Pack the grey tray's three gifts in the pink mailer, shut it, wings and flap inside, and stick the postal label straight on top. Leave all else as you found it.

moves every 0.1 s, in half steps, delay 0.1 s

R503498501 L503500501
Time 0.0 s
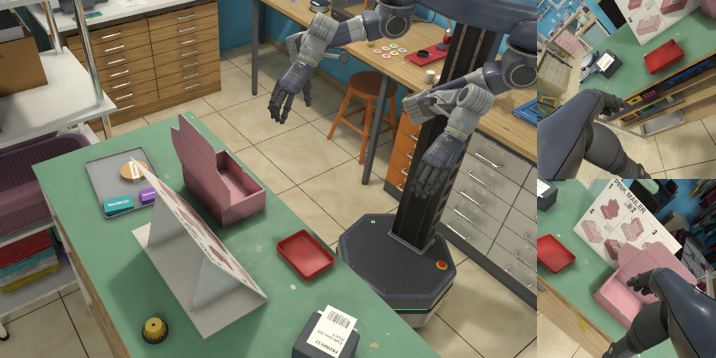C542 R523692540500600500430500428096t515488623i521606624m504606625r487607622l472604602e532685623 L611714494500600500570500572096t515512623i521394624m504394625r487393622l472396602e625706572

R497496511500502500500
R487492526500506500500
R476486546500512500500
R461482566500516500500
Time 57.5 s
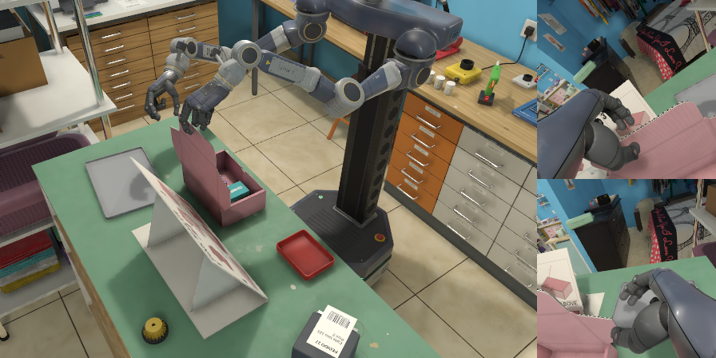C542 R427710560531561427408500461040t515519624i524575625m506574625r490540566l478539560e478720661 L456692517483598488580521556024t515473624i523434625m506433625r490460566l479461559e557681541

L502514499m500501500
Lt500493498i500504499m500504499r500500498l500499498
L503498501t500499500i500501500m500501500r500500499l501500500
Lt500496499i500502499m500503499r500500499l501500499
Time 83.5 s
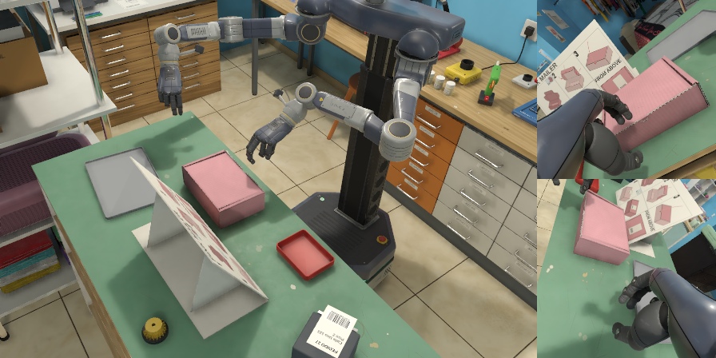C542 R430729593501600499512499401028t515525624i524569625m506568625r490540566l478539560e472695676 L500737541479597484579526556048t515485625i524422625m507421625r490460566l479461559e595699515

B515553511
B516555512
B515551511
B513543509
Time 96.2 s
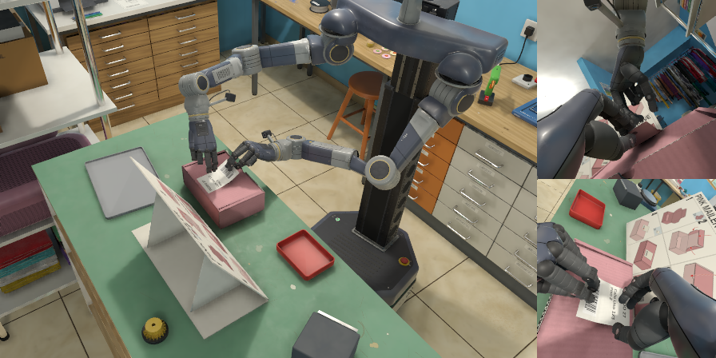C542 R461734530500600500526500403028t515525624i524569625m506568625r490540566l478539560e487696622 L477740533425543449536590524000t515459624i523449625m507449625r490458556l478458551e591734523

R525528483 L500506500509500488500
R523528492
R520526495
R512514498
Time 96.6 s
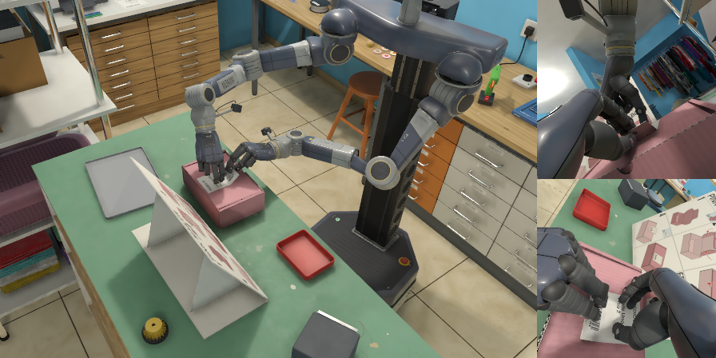C542 R467742526500600500527500404028t515525624i524569625m506568625r490540566l478539560e488700619 L477742533430553452544585530000t515459624i523449625m507449625r490458556l478458551e592734523

hold
R503498501
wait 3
L504498500
L505498497
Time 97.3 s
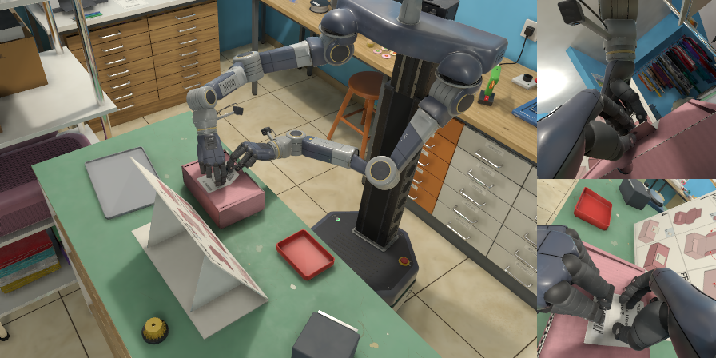C542 R468743525500600500527500404028t515525624i524569625m506568625r490540566l478539560e489701619 L477742534430553452544585530000t515459624i523449625m507449625r490458556l478458551e592734523

hold
hold
hold
R504502500
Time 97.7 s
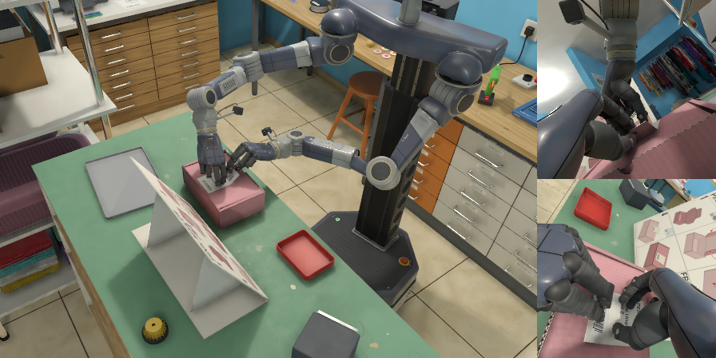C542 R468743525500600500527500404028t515525624i524569625m506568625r490540566l478539560e489701619 L477742533430553452544585530000t515459624i523449625m507449625r490458556l478458551e592734523

R504508500
R503512501
R503516501
R503516501 L503498501
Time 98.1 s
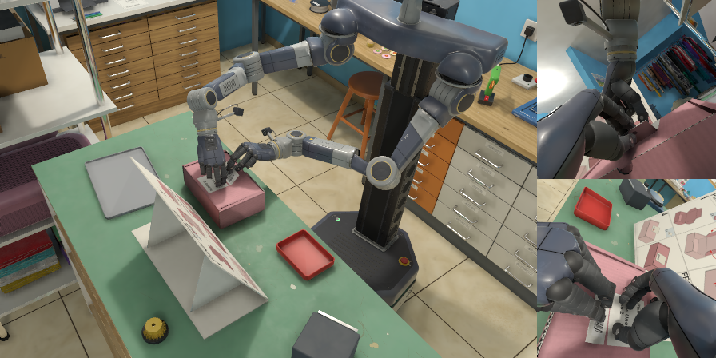C542 R468744525500600500527500404028t515525624i524568625m506567625r490540566l478539560e489702619 L477742533430553452544585530000t515459624i523449625m507449625r490458556l478458551e592734523

R501520502m500502501
hold
R502522503
Rm501503501
Rt500501500
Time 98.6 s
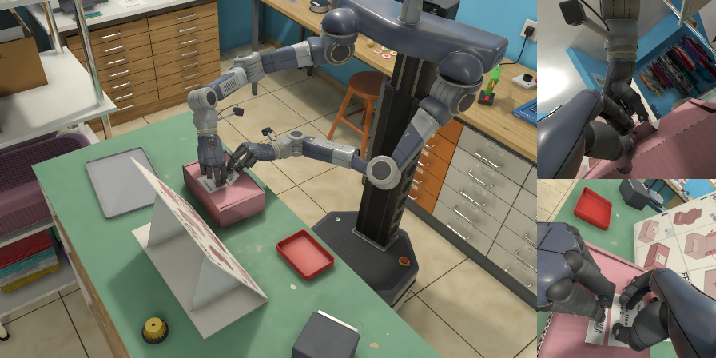C542 R468744525500600499527499404028t515525624i523568625m506567625r490540566l478539560e489702619 L477742533430553452544585530000t515459624i523449625m507449625r490458556l478458551e592734523

Rm500502501
Rt500505500i500498500m500499500r500500499l501500499
Rt500509498i500496499m500496499r500500497l501500497
R501524502t501511498i500495499 Lt501493498i499504499m499505498
Rt501510498r500500497l501500497 L502496499t501500500i500501500m500501500
Rt500508499r500500497l501500497 L502494499t500501500i500498500m500498500
Rt500502500i499498500m500501501r500500497 L502492499t500502500i500497500m500497500
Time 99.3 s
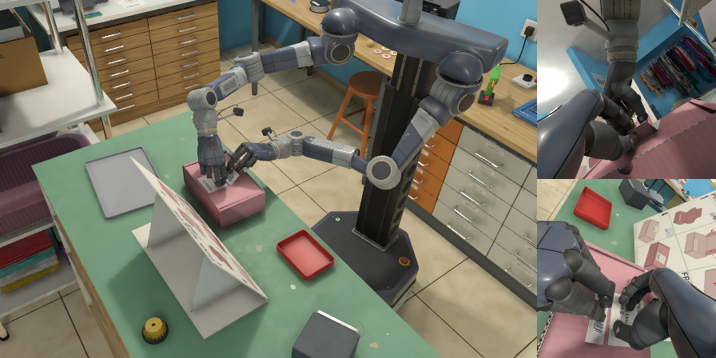C542 R468744525500600499527499404020t516530623i524567624m506564624r490540563l479539557e489702619 L477742533430553452543585530000t515460624i523449626m506448626r490458556l478458551e592734523

Rt499499501i500500501m500502501r500500497l500500498 L503492501t500503500i500495500m500495500
Rt499498501m500503501r500501498l500501499 L505494502t500505499i500492500m500492500r500501502l500501501
Rt499497501i500501501r499502500 L506496503t500505499r500502506l501502505
Rt499496501m500503501r499501501l500501501 L507496505t499503499r500501505l500501503
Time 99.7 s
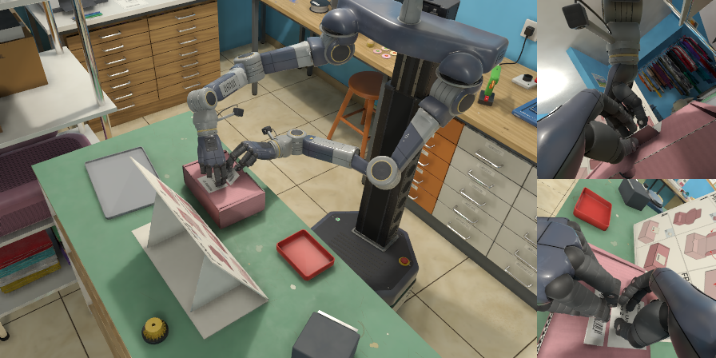C542 R468744525500600499527499404018t516532623i524565625m506564624r491540560l479540554e489703619 L478741533430553452544585530009t516467625i523444625m506443626r490458556l478458551e592734523

Rr500500502l500500502 L508494507l501502505
Rt499496501i500502501r500500502l500499502 L511494507r500500502l500500503
Rm500503501r500500502l500499502 L511494507l500500502
Rt499495501r500500502 L512492509t498497499r500500502l500500502
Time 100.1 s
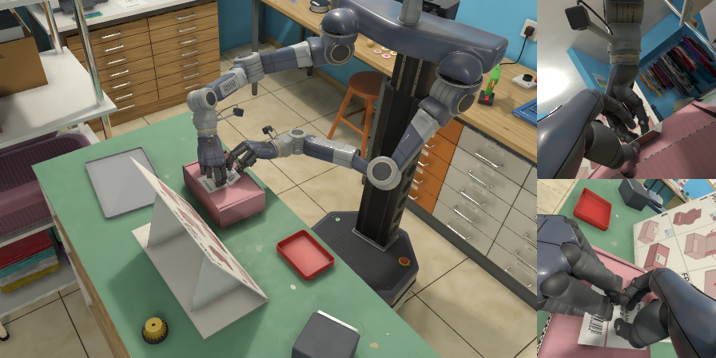C542 R468744525501600499527499404019t516531623i524565625m506565624r490541561l479540556e489703619 L478740533430553452543585530018t516473625i523440625m506439626r490459562l478460557e592734523

Rl500500502 L512492509t498496499r500500502
Rr500500502 L512492509t498495499r500500502
R500524504 L510492510t499495498r500500502l501500501
L510492510t499495498r500500502e500496496
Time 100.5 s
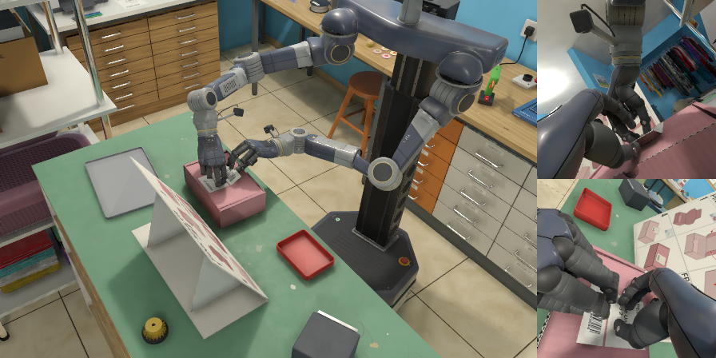C542 R468744525500600499527499404020t516530623i523565625m506566624r490541564l478539558e489703619 L479740534430553452543585530017t515472625i523440625m506439626r490460564l478460559e593735523

L510492510t499494498l501501501
L510492510
L512492509t499494498
L513492511
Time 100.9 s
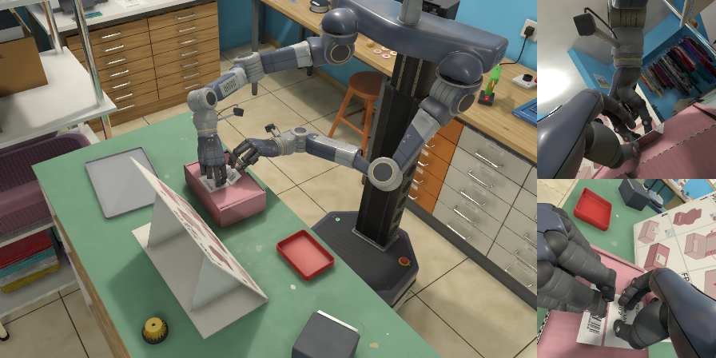C542 R468744525500600499527499404021t516529623i523565625m506566624r490541564l478539558e489703619 L480739535430553452543585530016t515471624i523440625m506439626r490460566l479461560e593734522

L511496507t500498500
L506500503t501501502
L509500504
R500526504 L513500506t501501501
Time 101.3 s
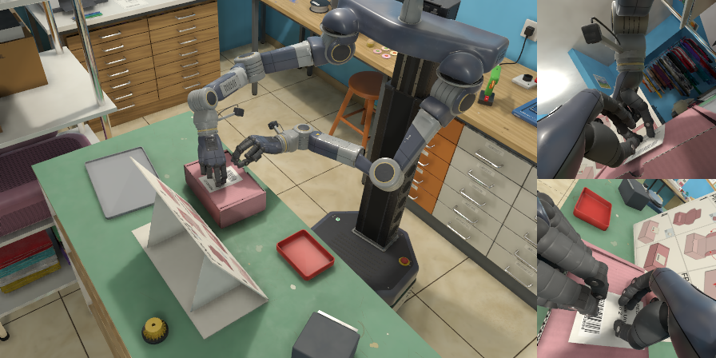C542 R468744525500600499527499404021t516529623i523565625m506566624r490541565l478539558e489703619 L483738537429552452543585530011t514466623i523440625m506439626r490460566l479461560e594735522

L510500506
L505500502
hold
L500500500
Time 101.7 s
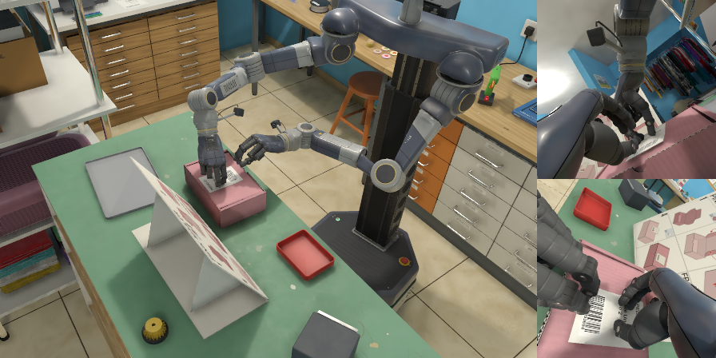C542 R468744525500600499527499404021t516529623i523565625m506566624r490541565l478539558e489703619 L485738538430553452543585530013t515467625i523440625m506439626r490460566l479461560e595736522

hold
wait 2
L496502498
hold
hold
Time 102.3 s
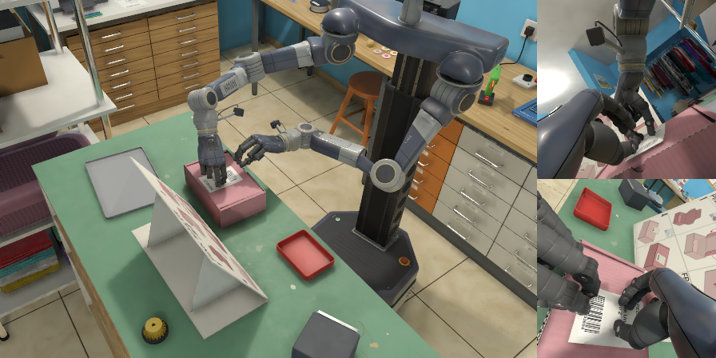C542 R468744525500600499527499404021t516529623i523565625m506566624r490541565l478539558e489703619 L484738538430553452543585530013t515467625i523440625m506439626r490460566l479461560e595736522

hold
R489522497 L516488491501500497500
R475518489 L531478485t500502500i500497500m500498500
R468514484504502502500 L534474478504500495500
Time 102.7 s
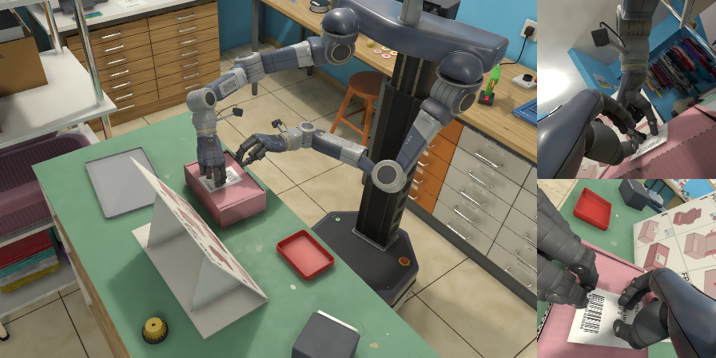C542 R468744525501600499527499404021t517529623i523565625m506566624r490541565l478539558e489702618 L486737537430553452544585530013t515467625i523440625m506439626r490460566l479461560e596736521

R472512486 L527476475507500492500t500503500i500497500m500497500
R494512501 L526474474509500488500t500504500i500497500m500496500
R514514517 L529472474508500486500e517496477
R528514525i500503500 L531470473508500486500t500505500i500495500m500496500e514492476
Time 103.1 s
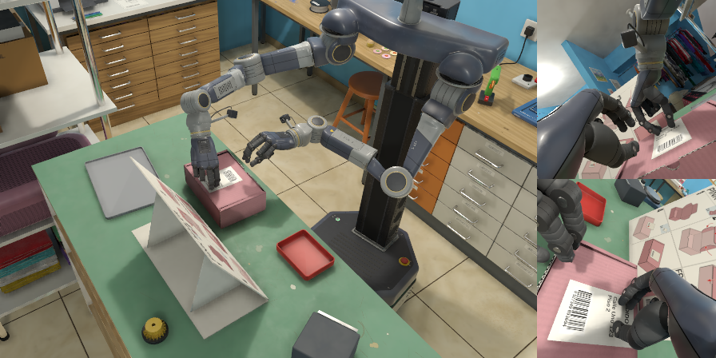C542 R463743522500600500527500404023t516527624i523565625m506567624r490541565l478539558e489701614 L492732532433560455549580534019t515471625i523436625m506436625r490460566l479461560e602738517

R536514528 L531468473510500485500t500503500i500497500e511492480
R538514527 L533470472510500485500t500505500i500495500m500495500e510492481
R537512525 L532470471510500485500t500503500i500497500m500497500
R537512525503500498500 L530470472511500487500t500506500i500494500m500495500
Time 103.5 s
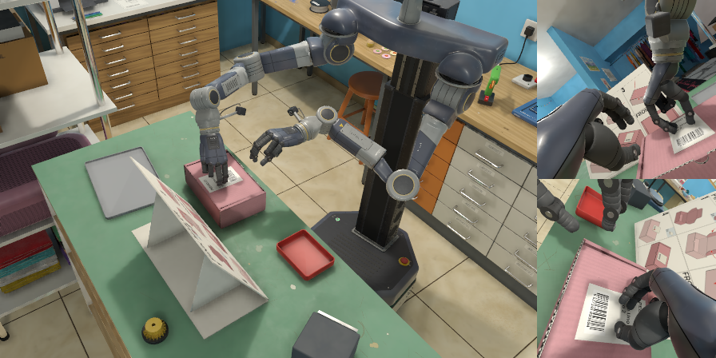C542 R470744527499600500526500404024t513528624i523567625m506567624r490541565l478539558e489703621 L500725526441571460559571539030t515476625i523430625m507430626r490460566l479461560e604736513

R537512525e502508529 L530470472511498487500t500503500i500497500m500497500
R534512524e501504527 L532470471508498486500t500506500i500495500m500494500
R532510521t501501500i501500501m500501501 L531472473508500486500t501503500i500498500m500497500
R521510513r500500499l501500499 L529474474508500486500t501505500i500495500m500495500
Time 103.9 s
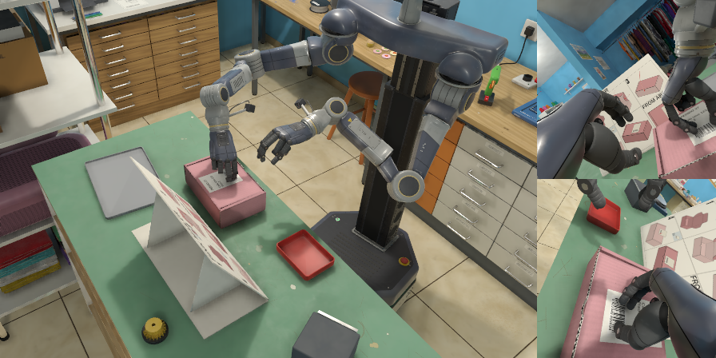C542 R476744532499600500526500403025t513527624i523567625m506567624r490541565l478539558e489705628 L506719520449579465565561544041t514481625i523425626m507424626r490460566l479461560e605734509

L525476479507500489500
L514486488505500493500t500503500
Rt500499500
Ri500501500 L502500499500500500500
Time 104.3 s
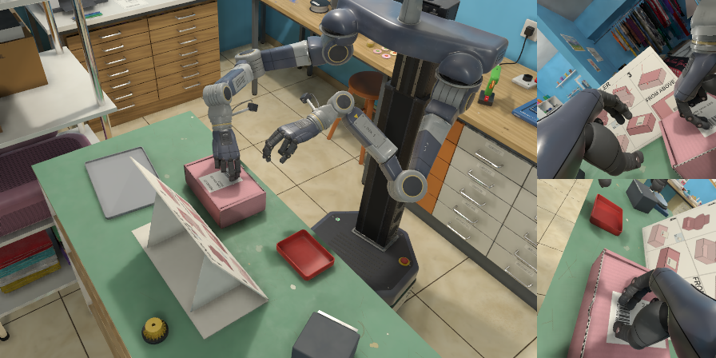C542 R478744532500600500526500403024t515528624i523566625m506567625r490541564l479539557e490705630 L510715516455584469570554547049t515485625i523421625m507421626r490460566l479461560e605731506

Rr500500501l500500501
R506506503 L503500501t500503500i500497500m500497500
R506488503t500498500i500502500m500502500
R504466502t500496501i501504501m500504501r500500501l500500501 Lt500503500i500497500m500497500
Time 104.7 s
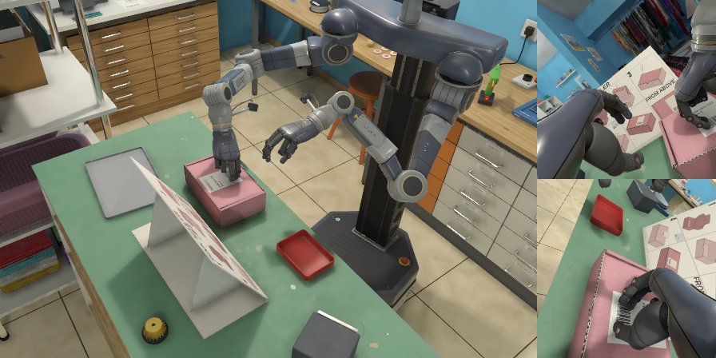C542 R478744533500600500526500403024t515527624i523567625m506567624r490541564l479539558e490705630 L510715516455584469570554547051t515486625i523420625m507420626r490460566l479461560e605731506

R497446506t500493500i500506500m500506500r500500502 Lt500504500i500496500m500496500
R492442514501502502500t500495500l500500501
R485450522500504500500t500493500i500506500m500506500 Lt500505500i500495500m500495500
R480462530500506500500t500496500i500504500m500503500e496478518
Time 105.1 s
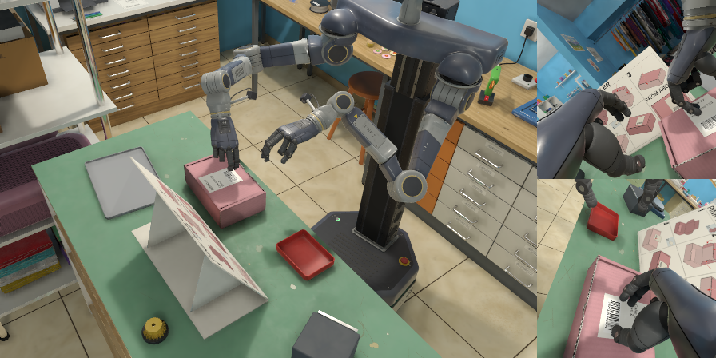C542 R476733535499600501525501403037t515521624i523573625m506573625r490541566l479539559e488701630 L510715516455584469570554547061t515491625i523415626m507415626r490460566l479461560e605731506

R473470538500508500500t500494500i500506500m500506500e499482526 Lt500505500i500495500m500495500
R471474542500508500500t500497500i500503500m500503500e500488525 Lt500504500i500496500
R469474543500506500500t500494500i500505500m500506500e501486527 Lt500505500i500495500m500495500
R469474543500508500500t500496500m500503500e502490524 Lt500505500i500496500m500496500
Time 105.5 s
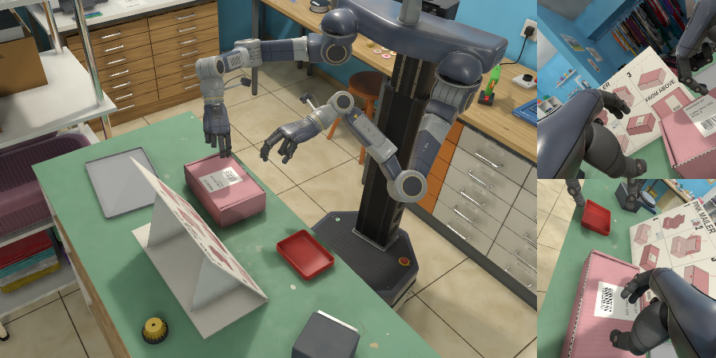C542 R470727543500600501520501402049t515515624i523579625m506579625r490541566l479539559e488697636 L510715516455584469570554547072t515496625i523409626m507410626r490460566l479461560e605731506

R471474542500508500500t500494500i500506500m500506500e502492520 Lt500505500i500495500m500495500
R469474543500508500500t500497500i500503500m500503500e502490520 Lt500505500i500496500m500495500
R469474543502508499500t500495500i500505500m500506500e503486521 Lt500505500i500495500m500495500
R471476542500508500500i500503500m500503500e502484520 Lt500505500i500495500m500495500
